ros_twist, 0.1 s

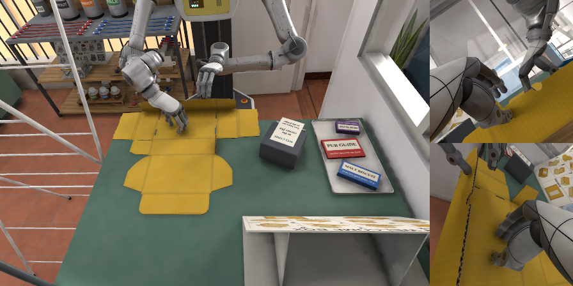R 705 -107 19, 3 -1 -100, 43 90 0, 31, tips 15 27 134, 25 74 135, 6 75 135, -11 75 131. L 625 -1 86, 75 -16 -64, -63 13 -77, 33, tips 14 -26 134, 25 -75 135, 7 -75 135, -11 -75 131. Base. Camera 1401 107 690, -66 -7 -75, -3 100 -7

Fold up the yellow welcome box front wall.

right_twist: {linear: {x: 0.000, y: 0.000, z: 0.000}, angular: {x: 0.00, y: 0.00, z: 0.00}}
right_gripper: {position: 0.036}
right_thumb: {thumb_x: 0.000, thumb_y: 0.000, thumb_z: 0.000}
right_index: {index_x: 0.000, index_y: 0.000, index_z: 0.000}
right_middle: {middle_x: 0.000, middle_y: 0.000, middle_z: 0.000}
right_ring: {ring_x: 0.000, ring_y: 0.000, ring_z: 0.000}
left_twist: {linear: {x: -0.067, y: -0.002, z: -0.006}, angular: {x: 0.00, y: 0.00, z: 0.00}}
left_gripper: {position: 0.035}
left_thumb: {thumb_x: 0.000, thumb_y: 0.000, thumb_z: 0.000}
left_index: {index_x: 0.000, index_y: 0.000, index_z: 0.000}
left_middle: {middle_x: 0.000, middle_y: 0.000, middle_z: 0.000}
left_ring: {ring_x: 0.000, ring_y: 0.000, ring_z: 0.000}
cmd_vel: {linear: {x: 0.000, y: 0.000}, angular: {z: 0.00}}
